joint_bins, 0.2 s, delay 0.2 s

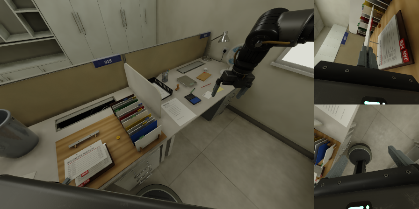R joints 125 28 -126 90 -72 31 147, 569 -285 428, 0 0 -100, 0 -100 0, 110. L joints -49 52 -43 84 78 39 -20, 159 474 119, 97 -24 -6, -8 -8 -99, 3. Torso joints 830. Base. Camera 130 10 777, 69 8 -72, 12 -99 0

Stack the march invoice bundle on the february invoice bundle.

128 128 128 128 128 128 128 255 130 120 137 119 121 136 129 0 128 128 128 128
